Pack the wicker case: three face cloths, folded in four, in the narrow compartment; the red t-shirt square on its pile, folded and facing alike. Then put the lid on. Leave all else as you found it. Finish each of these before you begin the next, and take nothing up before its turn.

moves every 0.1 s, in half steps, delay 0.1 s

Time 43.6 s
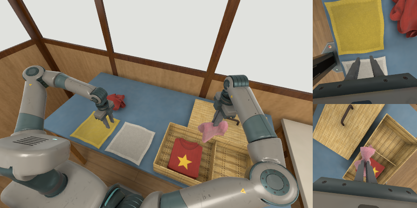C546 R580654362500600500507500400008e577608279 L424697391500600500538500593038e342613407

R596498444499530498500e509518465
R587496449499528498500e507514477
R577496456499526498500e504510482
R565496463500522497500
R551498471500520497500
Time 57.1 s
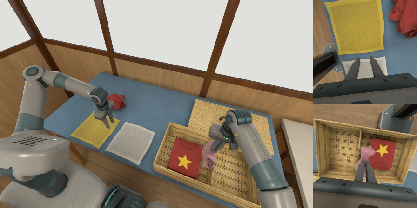C546 R575675335494600502407494537008e584628251 L424697391500600500538500593038e342613407

R524542489503502508500
R529544485505500506500
R533544484505500506500
R535542483503500508500
R538538484
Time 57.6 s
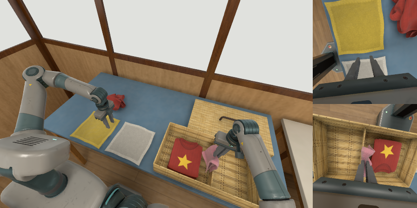C546 R582685332489599504408488537008e584635246 L424697391500600500538500593038e342613407

R539534482502500506500
R541530481
R543526480504500505500
R541524481
R533518484
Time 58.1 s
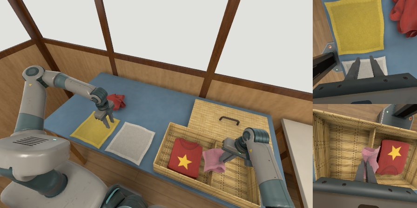C546 R591692329485599506409484537008e584639242 L424697391500600500538500593038e342613407

R524512489501500502500
R512506493
hold
R500498497
hold
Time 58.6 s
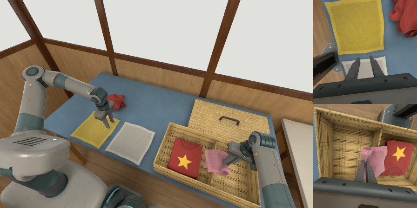C546 R594694327484598506409483537008e584640241 L424697391500600500538500593038e342613407

hold
hold
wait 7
R505502496
R514510492
R529520485
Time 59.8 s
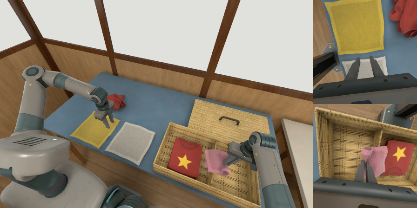C546 R595694327484599506409483537008e583640241 L424697391500600500538500593038e342613407

R541530481e499500498
R545534480
R545534480
R539532482
R533532484
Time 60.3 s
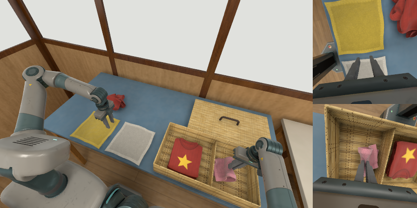C546 R604701323484598506409483537008e583641240 L424697391500600500538500593038e342613407

R529532485
R527534486
R526534488
R523532487
R521528489
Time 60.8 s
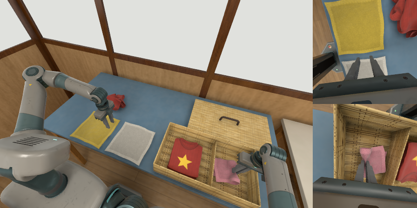C546 R611709320484598506409483537008e583643240 L424697391500600500538500593038e342613407

R518524491
R514518492
R508512497
R503506498
R500502497500500500505
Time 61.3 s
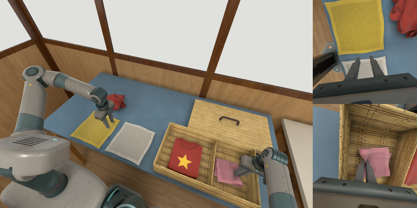C546 R614714319484598506409483537008e583643240 L424697391500600500538500593038e342613407

hold
hold
R497496500499500498497
R497496500
hold
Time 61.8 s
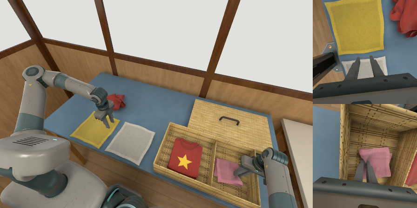C546 R614714319484599506409483537011e584643240 L424697391500600500538500593038e342613407

R497498500500500500514
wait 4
R499496498
hold
hold
R499492498
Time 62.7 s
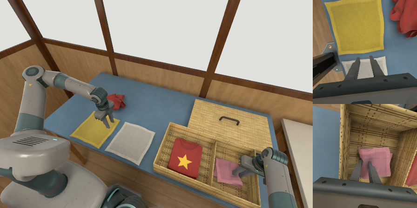C546 R614714319484599506409483537025e584643241 L424697391500600500538500593038e342613407

R500486497500500500504
R502474496
R505466496500500500503
R503460498
R503456498
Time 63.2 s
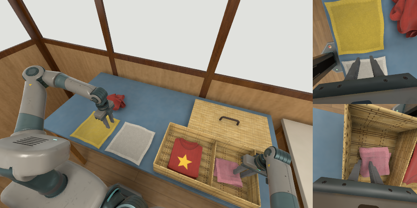C546 R615709319484598506409483537030e584643241 L424697391500600500538500593038e342613407

R499450498500500497500
R494446499498500494500
R491442502495500491500
R491440502494500489500
R491446502495500491500
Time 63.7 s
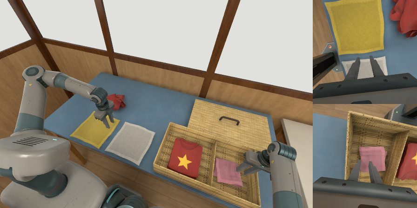C546 R615698319488599504408487537030e583641241 L424697391500600500538500593038e342613407

R493458500497500492500
R493474500498500494500
hold
hold
hold
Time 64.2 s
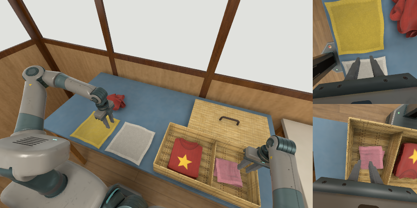C546 R614693319492600503408492538030e583640241 L424697391500600500538500593038e342613407

R494484502500498497500
R488470504499496496500
R478450507498492491500e500478510
R470438510497488490500
R461436512497484490500
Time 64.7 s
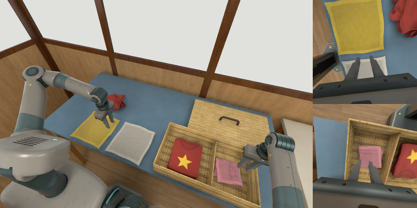C546 R611687320496600502406496534030e583637242 L424697391500600500538500593038e342613407

R457444516495482491500
R451464518496482495500
R445480520499480498500
R434492523500478500500
R423496524500476500503
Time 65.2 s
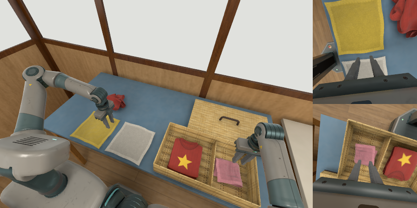C546 R601680324500600500402500520030e584634244 L424697391500600500538500593038e342613407

R411498528500474500500
R399498532500472500500
R388496535501468502500e501476527
R382496537501466502500
R375496541500464503500
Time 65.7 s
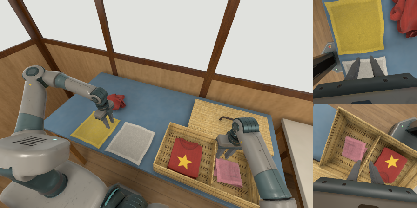C546 R580680332501600500400501499033e584631249 L424697391500600500538500593038e342613407

R368498541500464503503
R365498544500464503500e497456565
R362498543501462502500
R360498542501462502500
R359498543501462502500
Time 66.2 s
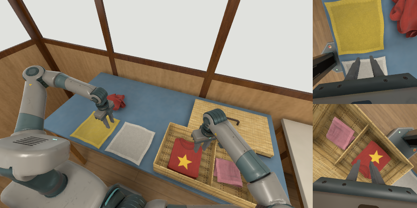C546 R552680341501600500404501472036e583622262 L424697391500600500538500593038e342613407

R362498543501462502500e480448601
R365496544501462502500e473446606
R368496541501462502500e468446606
R374498539501464502503
R381498536500466503500
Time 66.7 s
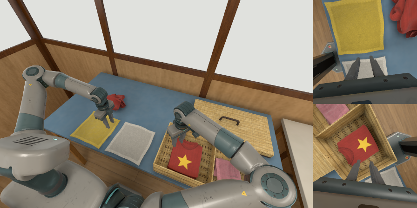C546 R527679349501600500414501449037e579613280 L423697391500600500538500593038e342613407

R392498533500466503500 L500500497
R402498530501468502500e460472589 L502502496
R414498526501470502500e461476578 L505506494
R426500522501474502500e464480565 L508510491
R438502518501476502500 L511512489
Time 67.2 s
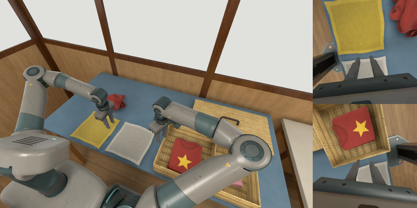C546 R506679356501600500428500430039e571605300 L424698390500600500538500593038e342613407

R447510513501478502500 L515516486
R453518511501478502500 L518518484
R456534511500478500500 L519522483
R457546510500478500500 L521524481
R459556512500478500500 L521524481
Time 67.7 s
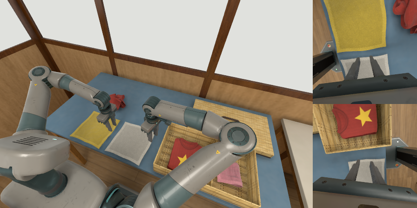C546 R495683359500600500441500419039e565604311 L427702388500600500538500593038e347615409

R462564509501480502500 L523524480e533508510
R463568508501480502500 L523524480e535508509
R466570508501482502500 L521524481e536508508
R469570506500482500500 L519522483
R472566506500484500500e481536545 L518520484
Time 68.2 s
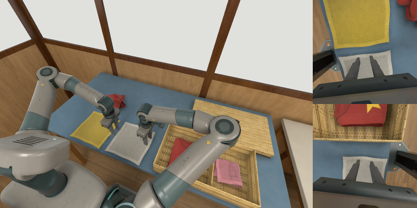C546 R486699362500600500455500411039e560612324 L433708384500600500538500593038e356617411

R475560504500486500500e484532538 L516516485
R480552503501490502500 L513514487
R486538501501492502500 L510510490
R491526502 L505506494
R494514499
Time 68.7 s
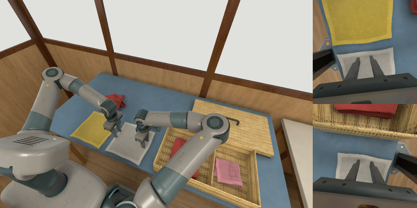C546 R483710363500600500462500408039e557618330 L435711382500600500538500593038e361618412

R497506500500498500500 L500500497
hold
R499498498
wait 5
R500500497
hold
hold
R499504498 L500504500
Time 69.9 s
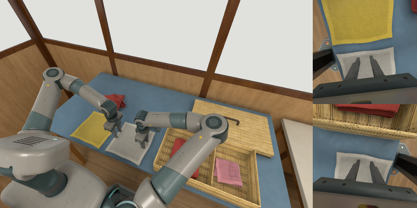C546 R482711363499600500463500407039e557619331 L436711381500600500538500593038e361619412

R499510498 L500510500
R499518498 L499520498
R500526500 L500526497
R500532500 L500530497
R500532497 L500530497
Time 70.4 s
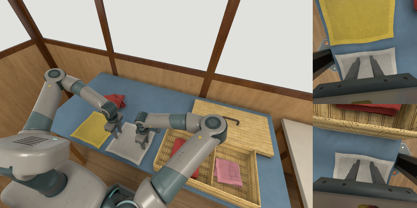C546 R482715363499600500463500407039e557622332 L436715381500600500538500593038e362621413

R500528497 L499526498
R500520497 L499520498
L499512498
R499504498
hold
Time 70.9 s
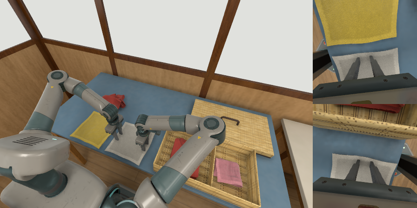C546 R482719363500600500463500407039e558625333 L436719381500600500538500593038e362624414

hold
R499504498500500500495 L499504498500500500496
hold
hold
hold
R499504498500500500495 L499504498498500501495
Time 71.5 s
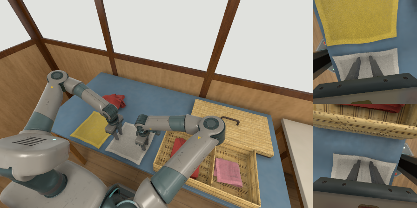C546 R482719363500600500463500407035e557625333 L436719381500600500538500593035e362624414

hold
hold
hold
R502504499500500500496 L499504498500500500495
hold
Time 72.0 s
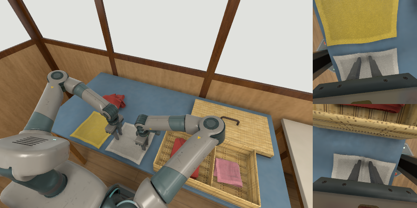C546 R482719363500600500463500407030e557625333 L436719381500600500538500593030e362624414

hold
hold
R500504497500502500495 L499504498500500500496
hold
hold
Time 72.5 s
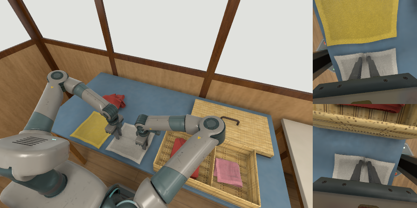C546 R482719363500600500462500407022e557625333 L436719381500600500538500593022e362624414

hold
R499504498500500500495 L499504498500500500494
hold
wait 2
R500504500500500500496 L497504500500500500496
hold
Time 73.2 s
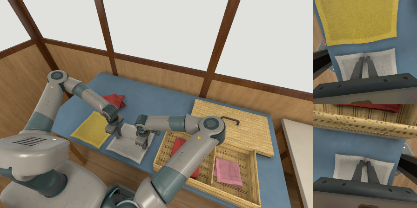C546 R482719363500600500462500407014e557625333 L436719381500600500538500593013e362624414

hold
hold
R500504497500500500493 L499504498498500501493
R500504497500500500493 L499504498498500501493
hold
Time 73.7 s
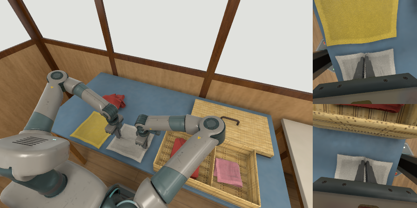C546 R482719363500600500462500407006e557625333 L436719381500600500538500593006e362624414

hold
hold
L499504498500500500490
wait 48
R500498497 L499498498
R500490497e499490498 L499490498
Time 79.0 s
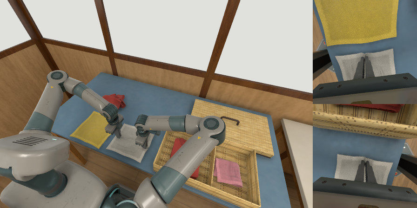C546 R482719363500600500462500407006e558625333 L436719381500600500538500593004e362624414

R502476499e496480495 L499476498
R500460500500500500490 L499460498
R499446498 L498446497
R499438498 L498440497e493458488
R500436497 L499436498
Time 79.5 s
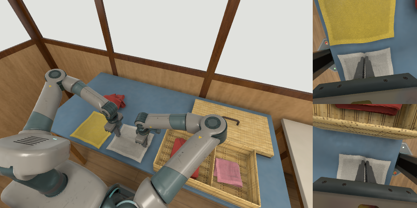C546 R483712363499600500462500407005e558619331 L436712381500600500538500593004e360619412

R499436498 L499436498
R499440498 L499440498
R499444498 L499444498
R499450498497500500500 L499452498
R500456497 L499456498498500501500
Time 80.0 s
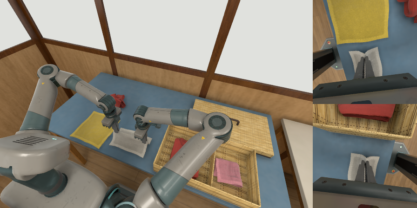C546 R482699363499600500462500407005e557612327 L436699381500600500538500593004e358611409

R500458497496500501500e497478490 L499458498497500502500
R499460496494500502500e498480491 L499458498492500503500
R498460497492500503500e495482494 L498460497491500505500
R498462497490500503500 L499462496491498505500
R498466497490500503500 L499466496491500505500
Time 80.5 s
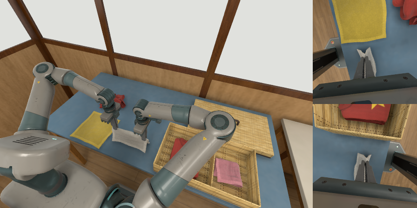C546 R482691362498600496462496407005e557607325 L436691381498600495538505592004e357608408

R499470496491500505500 L499470496492500503500
R499476496492500503500 L499478496494500502500
R500484497 L498484497496500501500
R499490498 L499490498
L499496498498500501500
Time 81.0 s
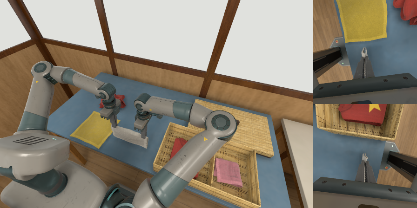C546 R482686362496599491462490408005e557607325 L436686381497600491537510592004e356607408

R500500500498500501500 L501500502498500501500
R502504503496500501500 L501506504497500502500
R505510509494500502500 L503510510494500502500
R508516517492500503500 L505516516492500503500e509518508
R509520521491500505500 L509520521491500505500e513522510
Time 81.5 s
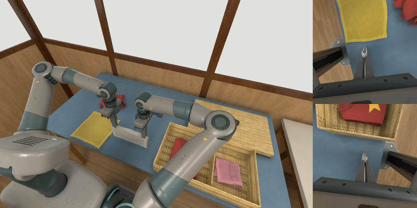C546 R483686363495599488463487408005e557608326 L436687382496599488537513592004e357609408

R510524525488500504500 L511522524489500506500e517526512
R511526527488500504500 L512524526488500504500e520532513
R512528529488500504500 L510526530488500504500
R513528530488500504500 L512528531488500504500
R513528533488500504500 L513530533488500504500
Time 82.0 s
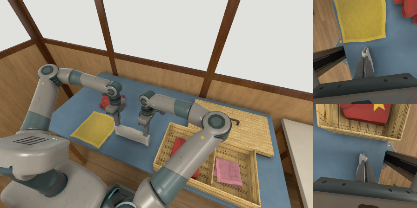C546 R485692369492598480463478410005e556615331 L438692388492598480537522590004e360615411

R515532536488500504500 L515532536489500506500
R516536541486500505500 L516536541488500507500
R517538542488500507500 L517538542486500505500
R519538544488500507500 L517540545486500505500
R517536542489500506500 L517538542488500504500e535538509
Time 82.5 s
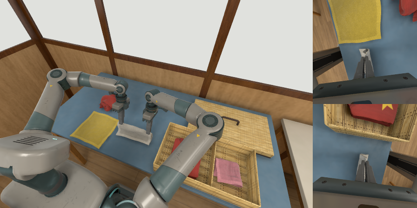C546 R489699378487595470464468412005e554624337 L442699397488595470536532588004e366624414

R515534539490500503500 L515534539491500505500
R514534535491498502500 L514532535492500503500
R514532535494500502500 L513530533492500503500
R513532533494500502500e476528528 L513532533492500503500
R513532533494500502500e475526527 L513532533494500502500
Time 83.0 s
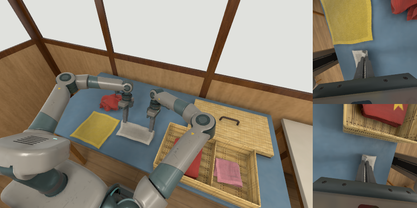C546 R492707386485592464465461415005e550631342 L445707405485592463535540585004e373631415

R513532530492500503500 L514532532494500502500
R513530530494500502500 L512530531495500504500
R512526526494500502500 L511526527495500504500
R510522523 L509522521497500502500
R507516515 L505516516
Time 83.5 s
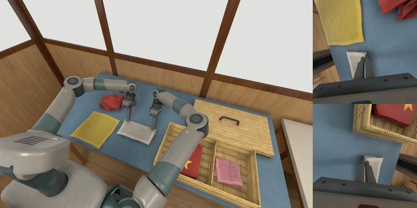C546 R495714393483590459466456417005e545636347 L448714412483590459534544583004e380637415

R504510512498500501500 L503512510498500501500
hold
hold
hold
hold
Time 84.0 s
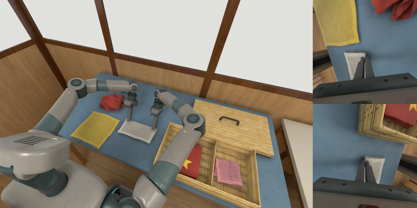C546 R496716395482589458467455417005e544638348 L449716414483589458534545583004e381638415

hold
hold
hold
L497498500
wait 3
R500498497500500500510 L499498498500500500510
R500498497500500500505 L499498498500500500505
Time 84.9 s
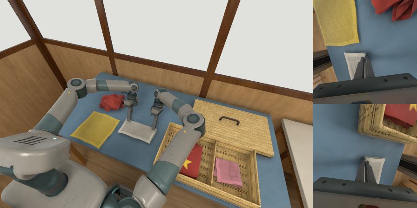C546 R496716395482589458467455417005e544638348 L449716414483589458534545583004e381638415

R500498497500500500512 L499498498500500500510
R499496498 L500496497
R499496498499500498511 L500494497500500500507
R500492500 L500490500
R500488503500500500503 L500486503500500500503
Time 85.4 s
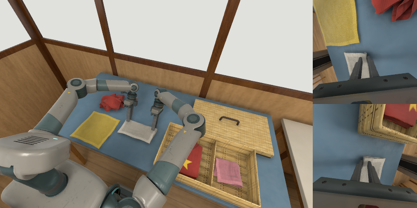C546 R496715395483589458466455417021e544638348 L449715414483589458533545583020e381638415

R502480506 L503480508e510492497
R503474510500500500503 L505474509500500500503e515486496
R505470514 L505470514
R505470514 L504470512500500500503
R505472509 L503474508
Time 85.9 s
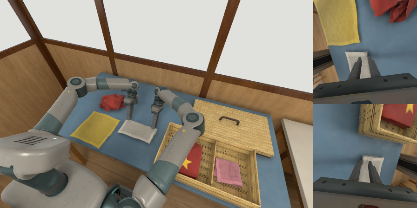C546 R497711398483589458466454418027e543636349 L450711416483589458533545583029e383635415

R502478506502502499504 L502478503502498499500
R500482503500504497500 L499482496506494501500
R498484501501510494500 L497484490508490501503
R497486500501516492500 L495486484512484503500
R497488500501520489503 L493488480517480502500
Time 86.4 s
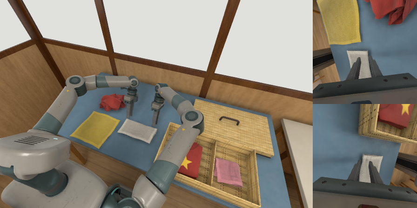C546 R497707399483589459463455419031e542633349 L450707417484590460530543585032e381632414

R496488501502526486500 L492488476521474504500
R494488502501530484500 L494488472522470503503
R493488500502532483500 L492490470525466503500e468458494
R493490500502534483503 L493490468526462500500e467456493
R491490502504536482500 L492490466526460500500e470452490
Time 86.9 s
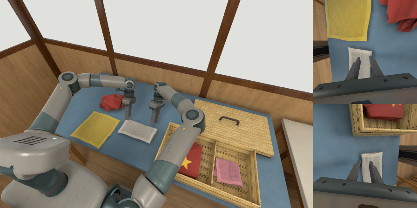C546 R496705400485591463443461428037e542629348 L448705412489595472510529595035e373623413

R491492502504540482500 L492490466526460500503
R490492503504540482500 L494490466524460499500
R491494502502540483503 L496494468523460497500
R490494503503538485500 L497494470520460497500
R490496503502536486500e488478501 L496496472518460497500
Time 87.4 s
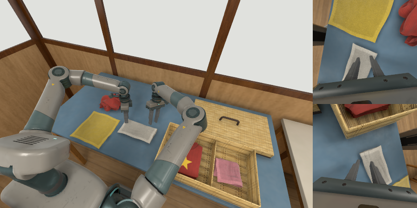C546 R494704400487594469420471447040e542624347 L447704405495599489482510598038e368614411

R487498503503534488500e488482504 L499496476515462496500
R485498504503534488500e486482505 L502500476512464496503
R480502503503534488500 L506502475512464496500
R474504502503536488500 L510504474512462496500
R468506502503538488500 L516506472512460496500
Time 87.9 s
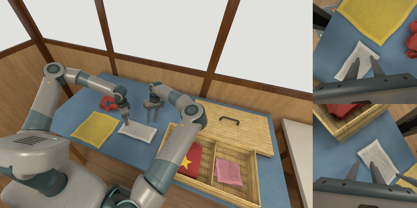C546 R491704402489596474407481469040e540619348 L448704400500600499455501589041e368608409

R466508501503540488500 L521506471511460494500e533478490
R461510502503540488500 L524510469509458495500e538480491
R458512502503540488500 L524512469508458494500e541482488
R457512503501540489500 L527512469510458493500
R457512503501540489500 L528512471508460491500
